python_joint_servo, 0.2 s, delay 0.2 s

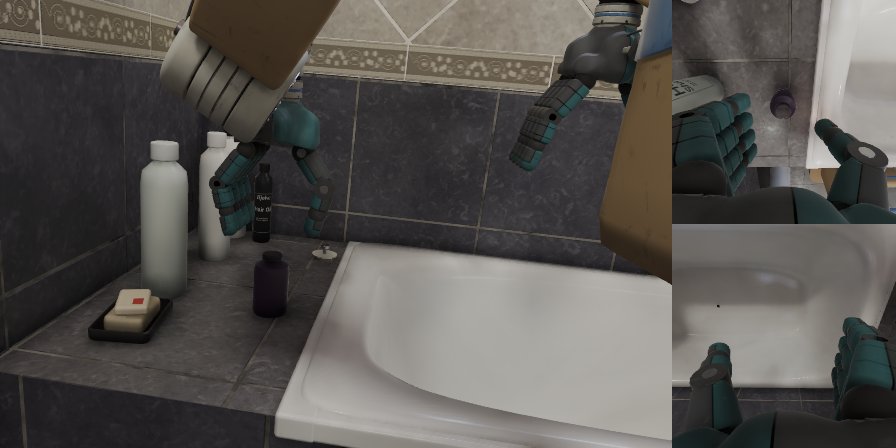R joints 72 -5 53 8 -115 -64, 660 1 295, 0 0 -100, 0 100 0, 156, tips 0 -96 181, 43 93 184, 14 93 184, -14 93 184, -43 93 184. L joints 42 36 63 33 -104 87, 616 455 161, 0 0 -100, 0 -100 0, 91, tips 0 60 180, 43 -57 184, 14 -57 184, -14 -57 184, -43 -57 184. Torso joints 360. Camera -178 266 373, 96 11 -26, 14 -99 8
right.servo_j([1.250, -0.091, 0.929, 0.141, -2.008, -1.123])
right.gripper.move(0.156)
right.move_thumb(0.000, -0.096, 0.181)
right.move_index(0.043, 0.093, 0.184)
right.move_middle(0.014, 0.093, 0.184)
right.move_ring(-0.014, 0.093, 0.184)
right.move_little(-0.043, 0.093, 0.184)
left.servo_j([0.736, 0.632, 1.107, 0.573, -1.809, 1.514])
left.gripper.move(0.091)
left.move_thumb(0.000, 0.060, 0.180)
left.move_index(0.043, -0.057, 0.184)
left.move_middle(0.014, -0.057, 0.184)
left.move_ring(-0.014, -0.057, 0.184)
left.move_little(-0.043, -0.057, 0.184)
torso.move(0.360)

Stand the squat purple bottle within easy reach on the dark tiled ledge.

left.servo_j([0.744, 0.584, 0.957, 0.521, -1.676, 1.458])
left.gripper.move(0.082)
left.move_thumb(0.000, 0.054, 0.180)
left.move_index(0.043, -0.053, 0.184)
left.move_middle(0.014, -0.053, 0.184)
left.move_ring(-0.014, -0.053, 0.184)
left.move_little(-0.043, -0.053, 0.184)
